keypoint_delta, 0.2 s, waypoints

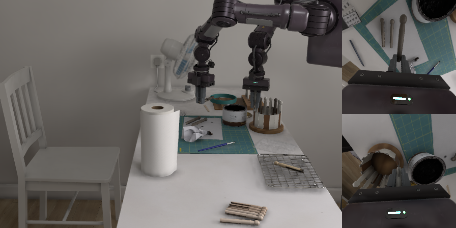R 371 585 1957, 0 100 0, -95 0 32, 12. L 131 560 1939, 0 100 0, 78 0 -63, 11. Base. Camera 687, 0 31 95, 100 0 0

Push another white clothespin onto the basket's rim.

R501516501490499504513499496 L499500500492501508509501494 B500500500
